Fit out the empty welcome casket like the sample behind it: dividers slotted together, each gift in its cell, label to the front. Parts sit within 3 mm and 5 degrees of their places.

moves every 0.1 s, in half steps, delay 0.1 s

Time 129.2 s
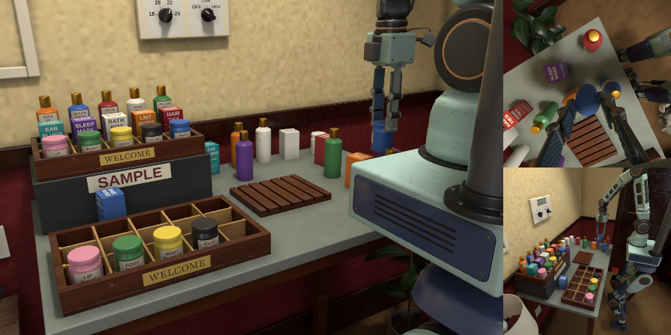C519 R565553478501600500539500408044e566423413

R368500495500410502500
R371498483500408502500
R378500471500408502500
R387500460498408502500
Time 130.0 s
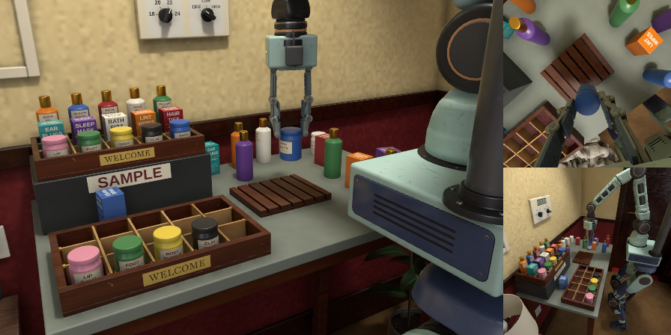C519 R515552461501600501597499525044e556424410

R425502406498410500500
R432506395498410500500
R440516383498408502500
R448540380498412502500
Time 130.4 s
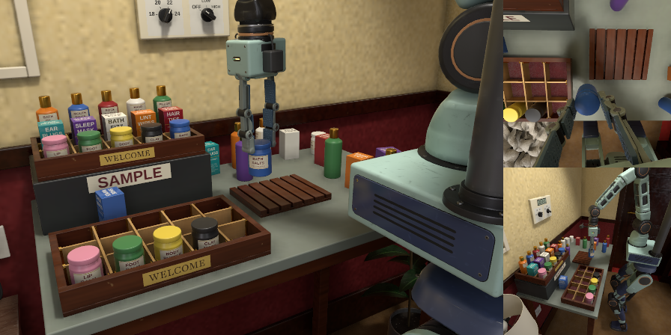C519 R500554438501600501558499581044e554423405

R459560385498422500500
R471556411498442500500
R484538442498464502500
R495520473498484502500
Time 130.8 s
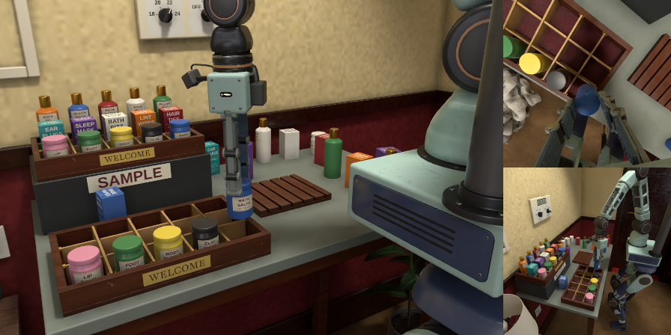C519 R493565418501600501516499599044e545426405

hold
hold
R502498500
R500500500
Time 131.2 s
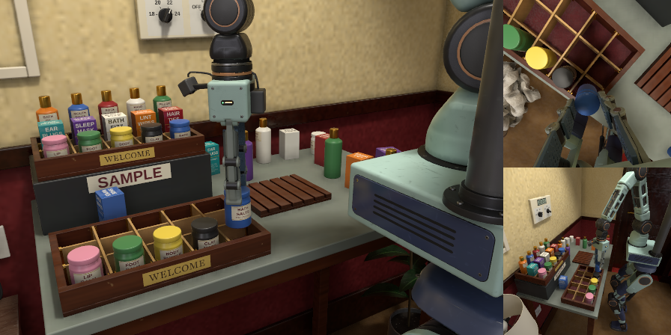C519 R493566417500600500514500599044e545426406

R500514500
R502530500
R502540498
R500542498
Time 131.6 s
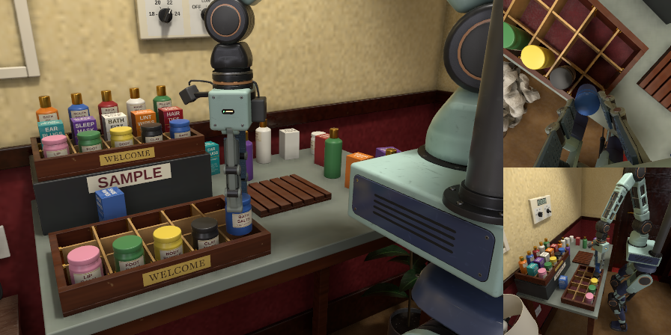C519 R493572417500600500514500599044e540429407

R500534500
R500522500
R500510500
R502504500500500500510
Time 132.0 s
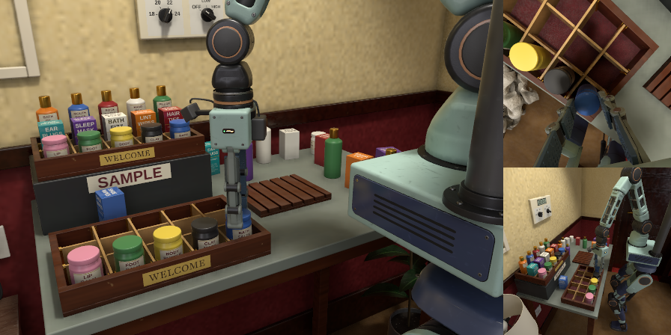C519 R493577417500600500514500599044e536431409

R502502500500500500506
R500500500
hold
hold
hold
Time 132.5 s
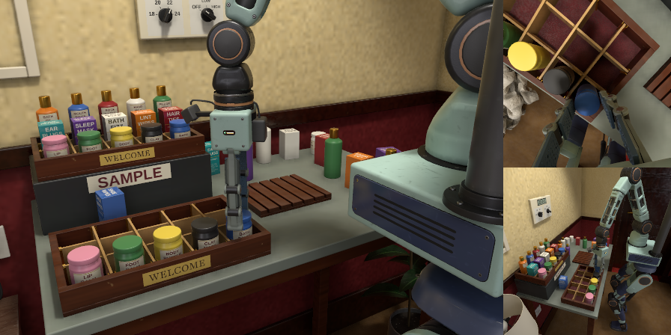C519 R493578417500600500514500599050e536431409

R500478500
R502452502
R502420518500504502500
R500398540500508504500
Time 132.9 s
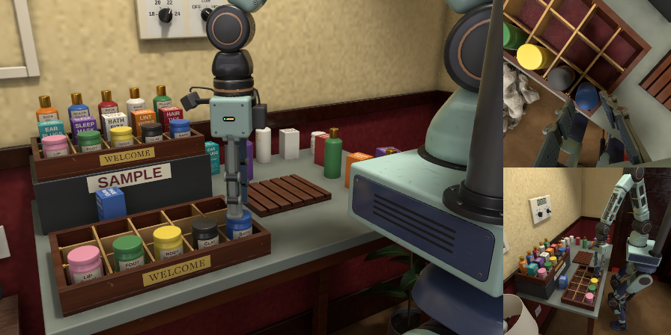C519 R494567418499600500515500599050e545427406

R501404572502516504500
R500424602501522506513
R494458620501526508500
R491486630503530510500
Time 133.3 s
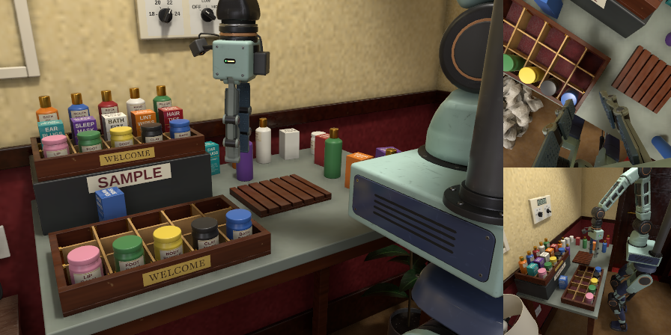C519 R493551438494600501530500595058e555423406

R489500632505530511500
R483502625505528509500
R477502626507528509500
R473502628507530509500
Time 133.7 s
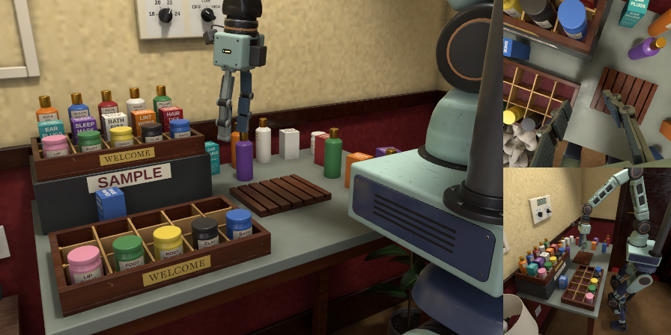C519 R489551466488599506550501587063e550428417

R467500623509530509500
R462500621509528509500
R455502622509528509500
R453508622509530509500
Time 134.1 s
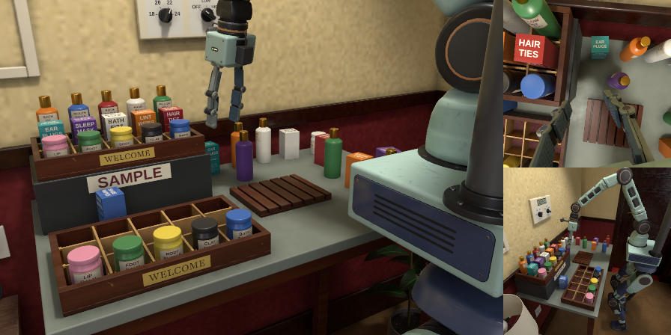C519 R481551493485598514568500573063e543436429

R450528614509528509500
R449546601509524507500
R460550574510518505500
R473538546508512505500
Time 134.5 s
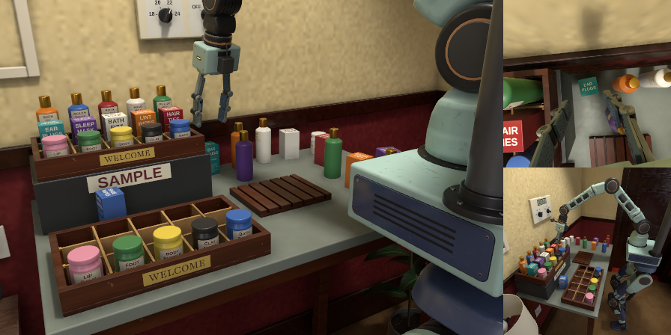C519 R472559515484596522580500560063e532450440

R486520521
hold
hold
R498500498
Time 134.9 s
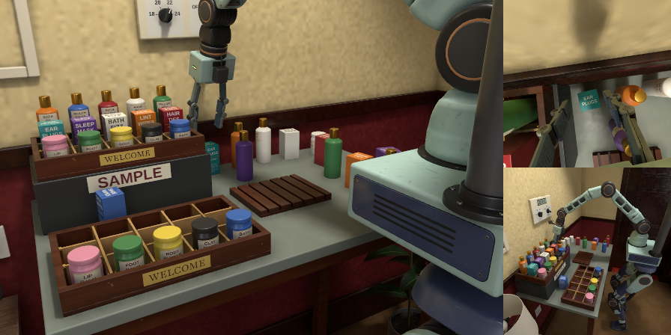C519 R470561518483596524581500558063e530452441

hold
hold
R500512500500502500500
R500526500
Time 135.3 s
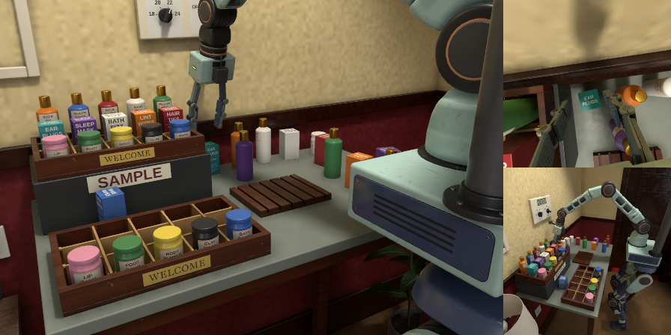C519 R470562518483595524582500558063e530452441

R500548500
R502562500
R502554500500502500500
R502534500
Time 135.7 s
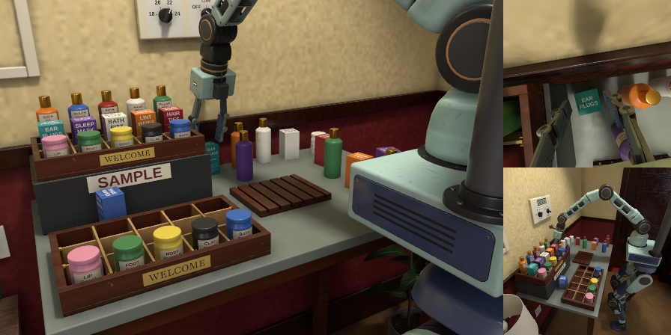C519 R470574518483596524582500557063e527458444

R500516500
hold
hold
R500498500500500500480
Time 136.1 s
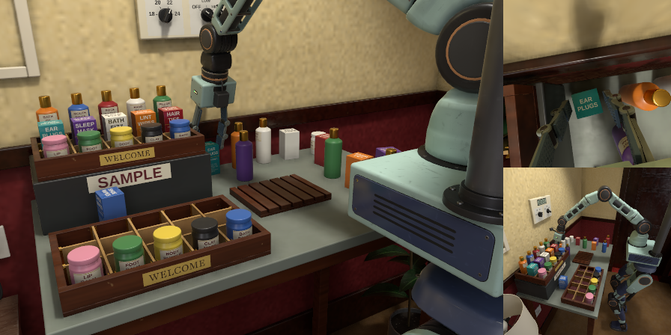C519 R470576518483596524582500557063e527459445

hold
hold
hold
hold
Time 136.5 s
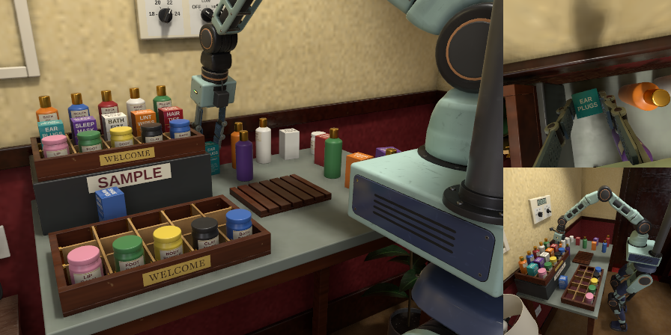C519 R470576518483596524582500557045e527459445

hold
R500478500
R500452500
R500418500
R500394498
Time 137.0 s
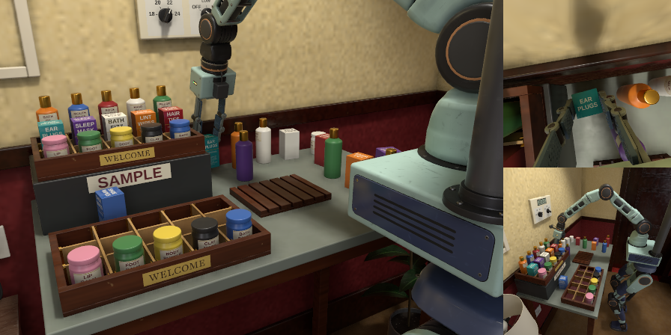C519 R470566518483596524582500557045e529454442

R500380496
R499378490
R497378468
R494380441500502500500
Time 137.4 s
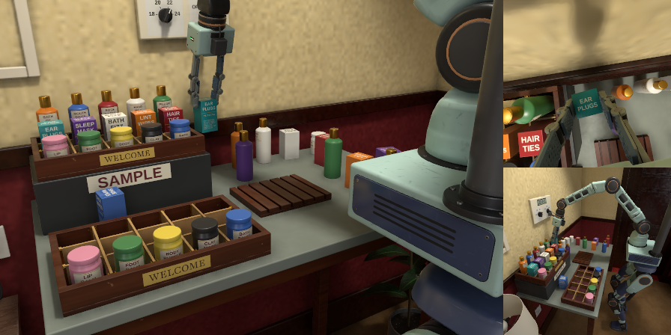C519 R470539515483596524582500557045e535443434

R488392416
R486412402500502498500
R484450398498504498500
R480480397
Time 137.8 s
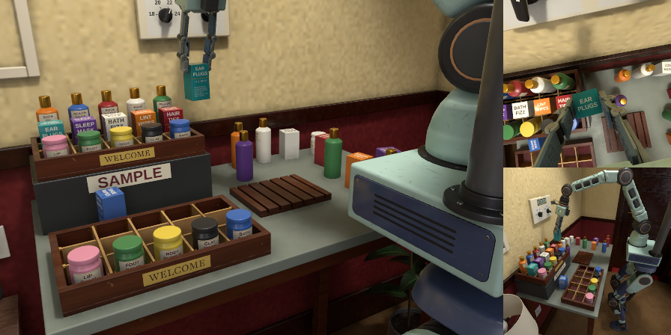C519 R467520495484595525584500555045e541432419

R476496397500502500500
R474500399500504500500
R472500399
R470500400498502500500
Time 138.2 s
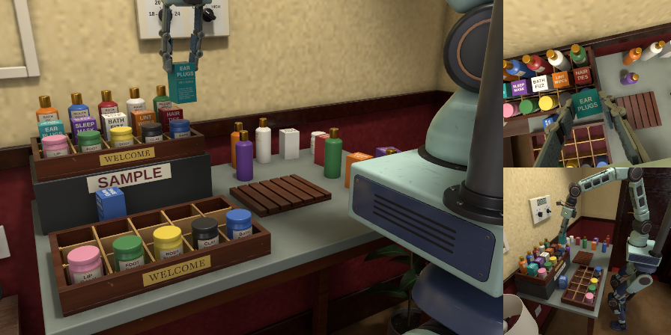C519 R462519472484595526585500553045e543428408

R470500400498502500500
R468500398500502500500
R466502400500502500500
R464504400498502500500
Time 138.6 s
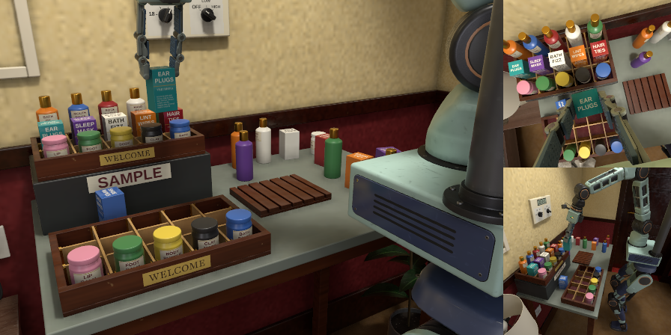C519 R455519450485595526586500552045e543426401

R464518402498504500500
R460538403
R456568403498502500500
R455592405
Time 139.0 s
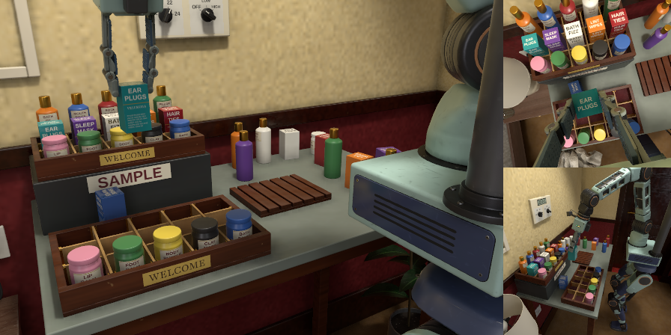C519 R446528428486596526587500549045e536429396

R455606405500502500500
R453610405
R451606411500502502500
R456594421
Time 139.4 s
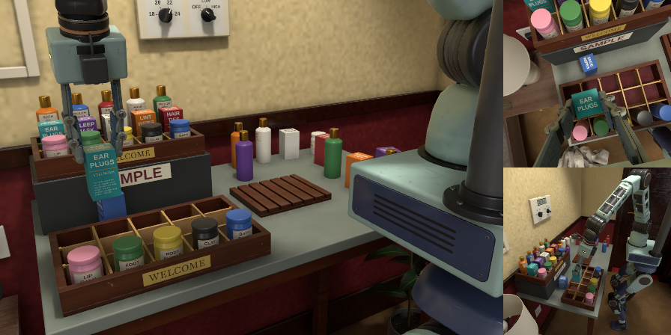C519 R436551408487596526588499548045e520439388

R466570440498502502500
R480542464
R489518485
hold
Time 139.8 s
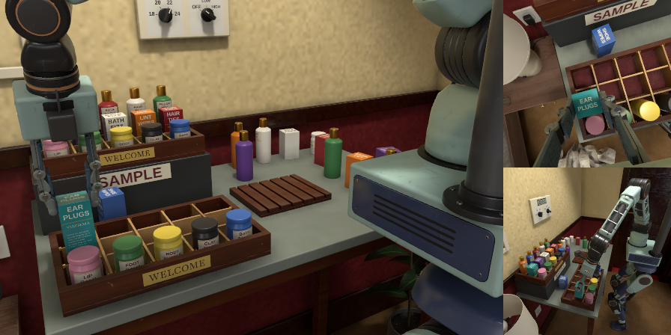C519 R430563399487596526588500547045e512446384

hold
hold
hold
R502514500
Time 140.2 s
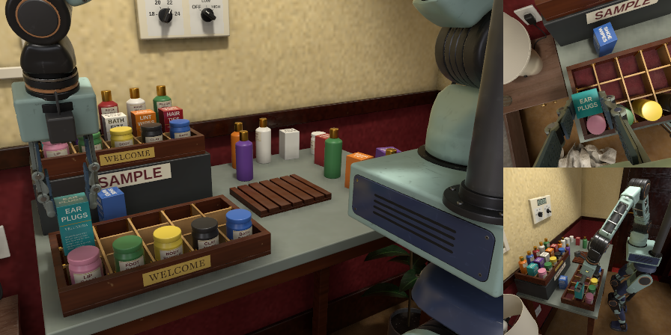C519 R430562399486596526588500547045e513446384

R502530502
R502544502
R500544500
R500534500
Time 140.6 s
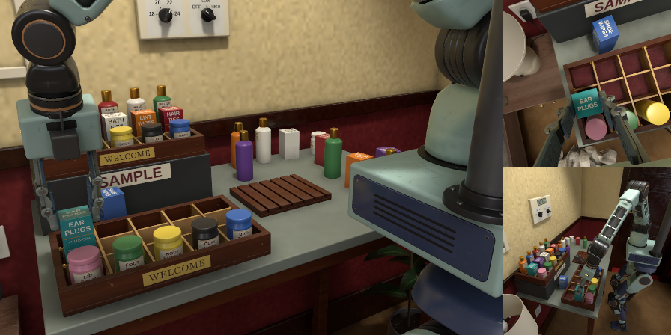C519 R431571399486596526588500547045e509450383

R500522500
R500512500
R500506500502500500506
hold
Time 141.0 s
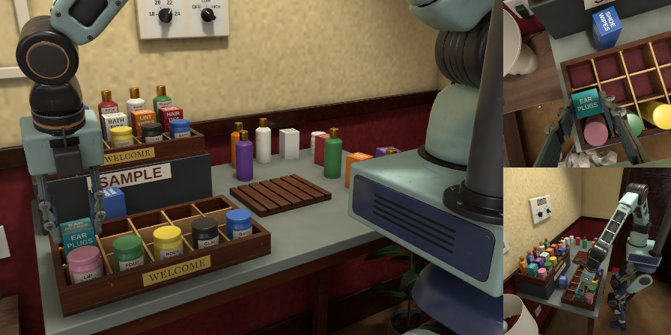C519 R431574399486596526588500547047e508451382

R500500500500500500500
hold
hold
hold
R500480500
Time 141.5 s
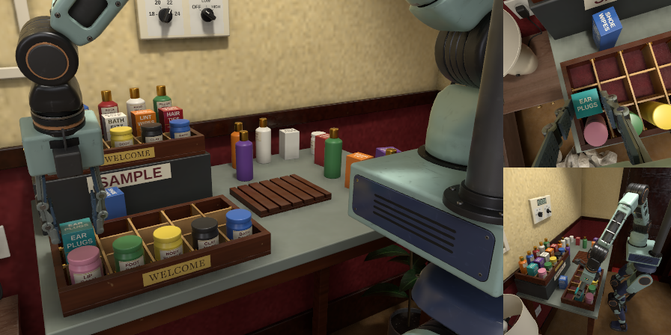C519 R431574399486595526588500547052e508451382

R500460500
R502458500
R502470502
R511486513
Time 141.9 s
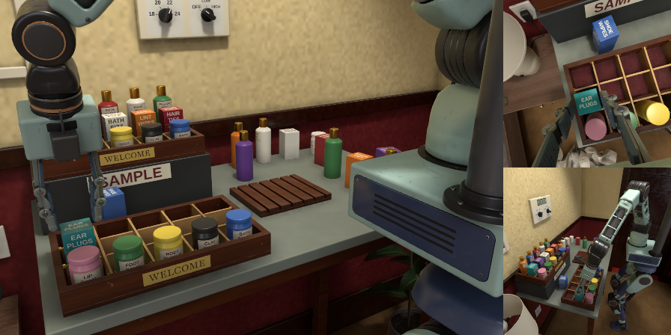C519 R431567399486595526588500547052e511448383

R525496531498500498500
R548500557496498498500
R568500579494498497500
R581498591494498497500
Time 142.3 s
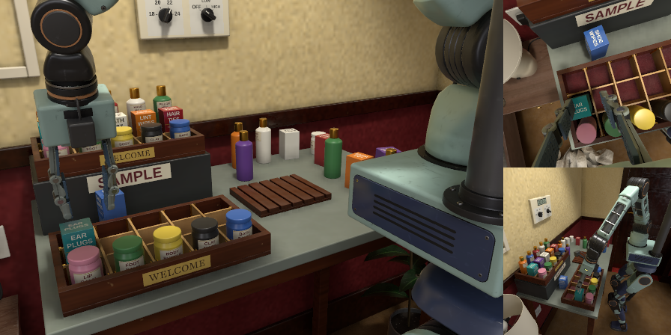C519 R438566408487596524588500548052e517442390

R587500593494498495512
R589502594494498495500
R591500594494498495500
R589500596494498495500
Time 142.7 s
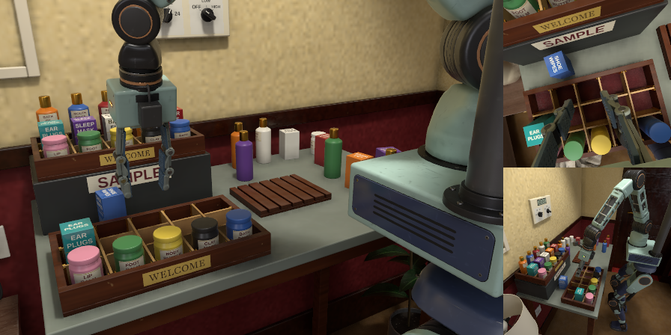C519 R458566429488597520587500549063e528435402

R589500597
R587500597496498496500
R587500597494498495500
R588500601494498495500
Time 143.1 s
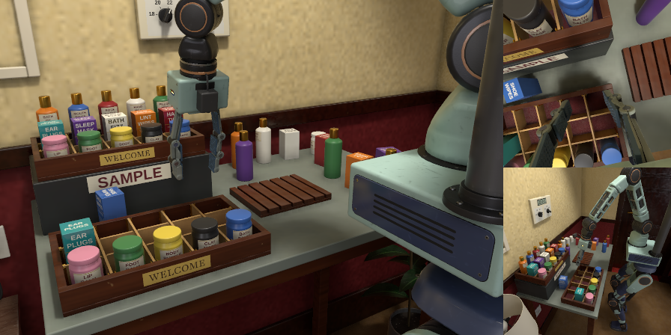C519 R477565450490598516586500551064e538432414

R586500599494498495500
R588500599494498495500
R588500599494498495500
R588500601496498496500
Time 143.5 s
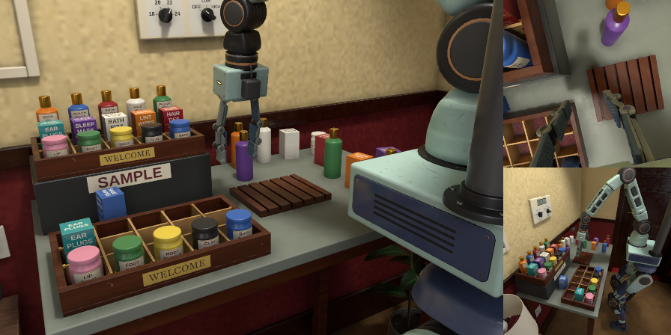C519 R497565472493599511585500552064e547432426

R586500599496498496500
R588500599494498495500
R586500599494498495500
R586500599496498496500
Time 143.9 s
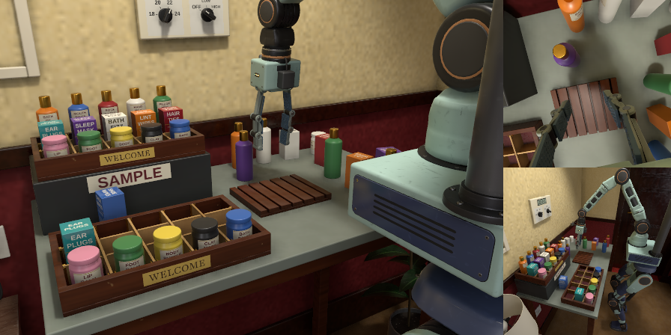C519 R516565494495600507585501553064e556436438

R587500597496498496500
R589500597496498496500
R586500599496498496500
R583500595496500496500
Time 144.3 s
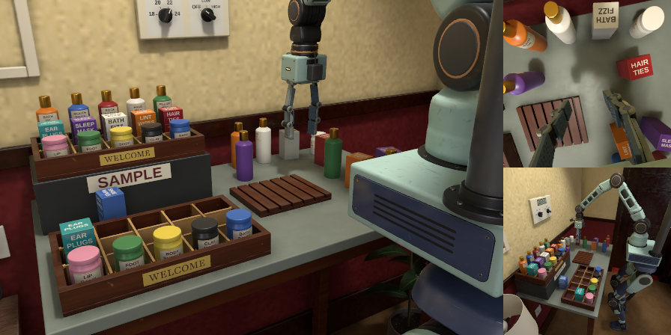C519 R535565516498600503584500555064e563444450

R576502586496500496500
R556508562
R534510538
R514506516
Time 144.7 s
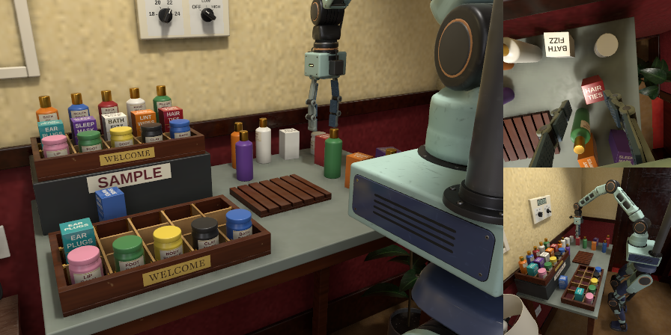C519 R550566532500600500583500555064e568453459

R504502504
R500502500500498500500
hold
hold
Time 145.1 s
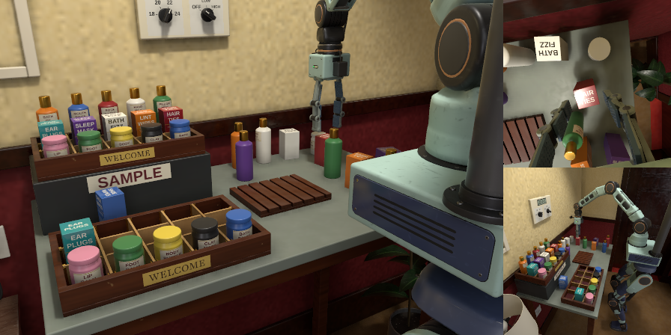C519 R551567533500600500583500556064e568453460

R498516500
R498532500
R498540500
R500534498
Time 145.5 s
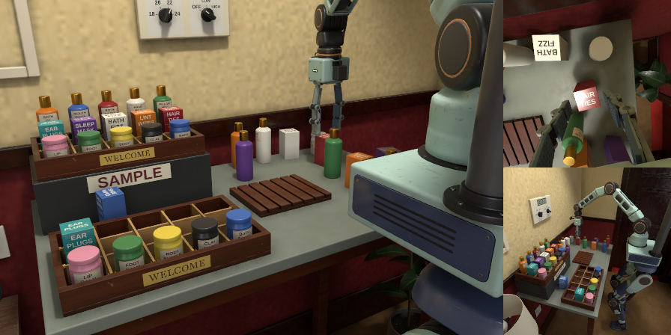C519 R551572533500600500583500556064e568456461

R500522498
hold
hold
R500498500500500500480
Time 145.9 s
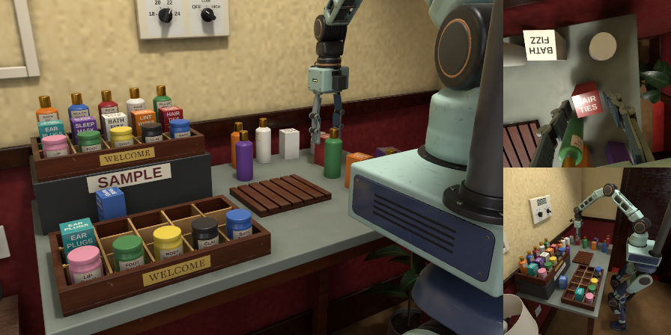C519 R551575533500600500583500556064e567457462

hold
hold
hold
hold
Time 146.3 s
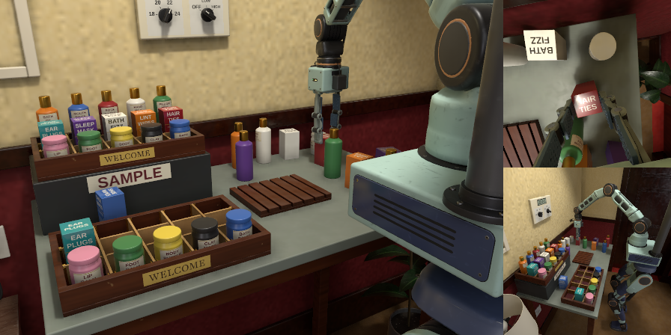C519 R551575533500600500583500556046e567457462

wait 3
R496480498
R489456491
R469436469500502500500
R449434445
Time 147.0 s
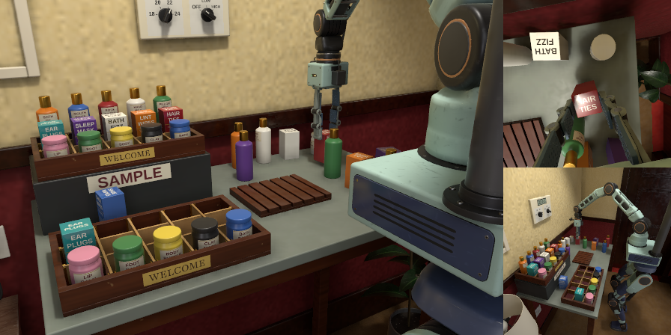C519 R549569532500600500583500556045e567451458

R428454422500502498500
R417484409500504498500
R411498403
R416498399498502500500
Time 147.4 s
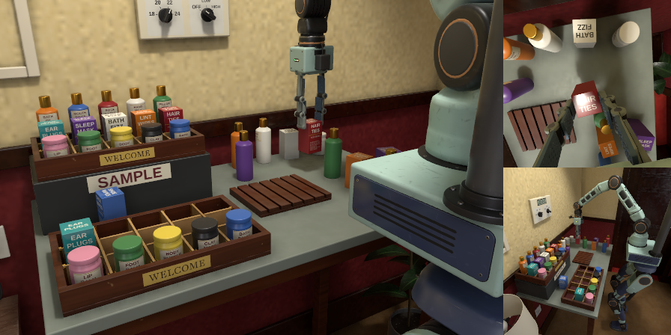C519 R533561514501600501584499554045e559441445

R420498397498504502500
R422500394
R425500392500502500500
R429498388500504500500
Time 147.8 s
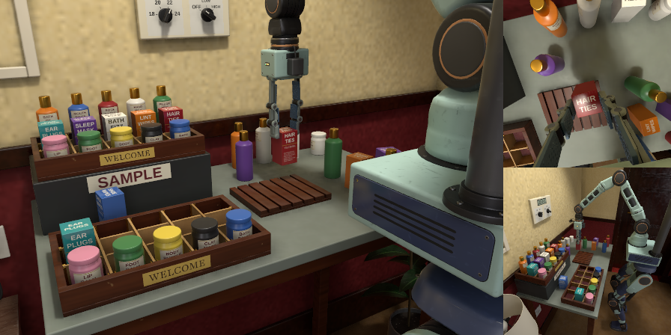C519 R515561491500600501585499552045e552434433

R433498387
R437500385498502502500
R440502381498502500500
R444500380498504500500
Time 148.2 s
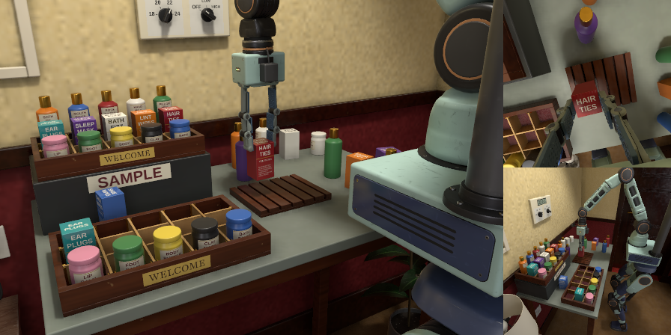C519 R501561466500600501587499550045e548430422

R446500378
R452500379498502502500
R460500395
R470500417498502500500
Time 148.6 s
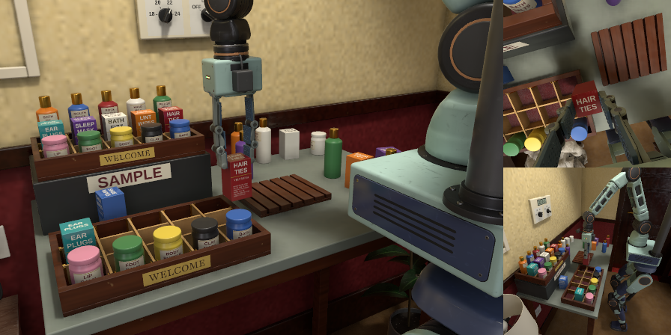C519 R490561439500600501588500548045e544428412

R483504450
R492506479
hold
hold
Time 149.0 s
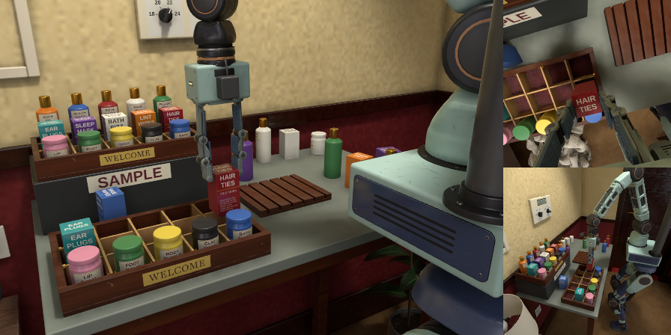C519 R486562430501600500588499547045e543428410

hold
R500514500
R500530498
R500542498
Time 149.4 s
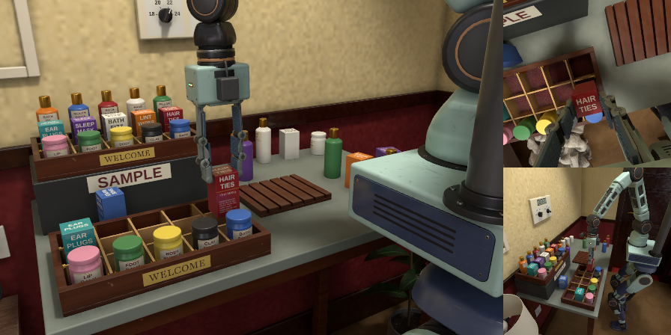C519 R486564430501600500588500547045e541429411

R500544500
R500534500
R500520500
R500510500
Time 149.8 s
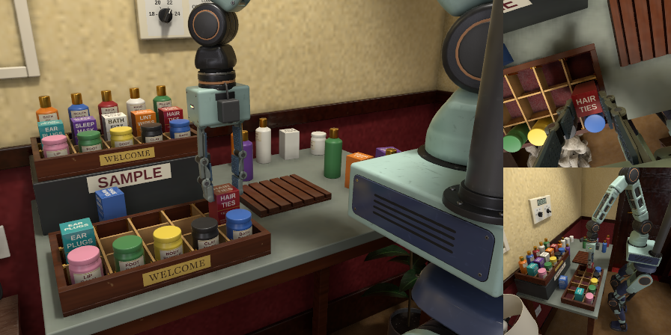C519 R486572430501600500588500547045e536432413

R502506500500500502506
hold
hold
hold
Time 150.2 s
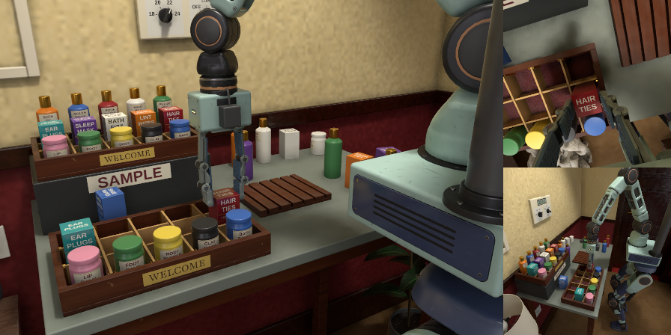C519 R486573430500600500588500547052e536433413

hold
hold
R500478500
R500454500
R500428504
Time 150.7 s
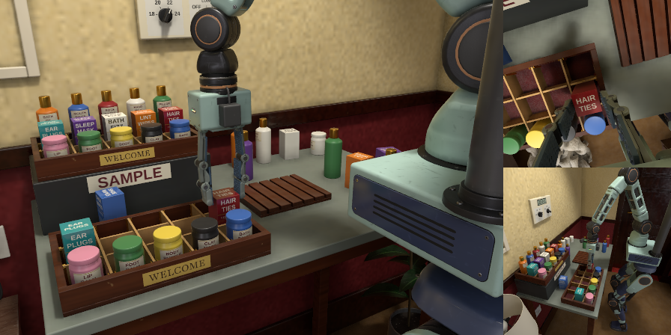C519 R486570430500600500588500547052e539430412

R501416514
R502436540502500500500
R503470571504500500487
R504492603504500500500
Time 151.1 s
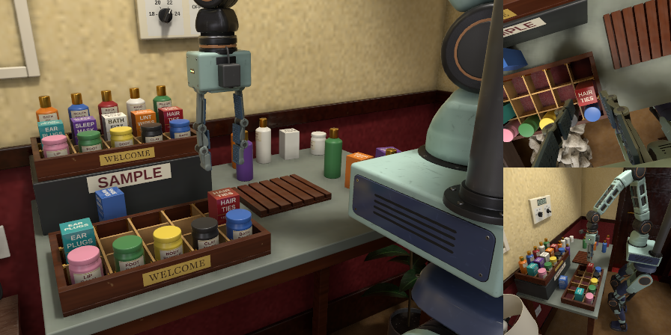C519 R487555436499600501588500548052e547427410

R505498625504500500500
R508502634506500503500
R509502632506500503500
R507500629506500503500
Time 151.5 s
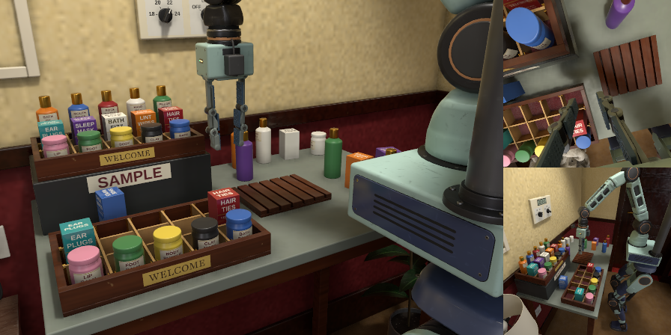C519 R488555463498600504588500548039e545431421

R507502631506500503500
R507502631508500503500e499534564
R505500629508498503500e499538564
R505498631506498505500
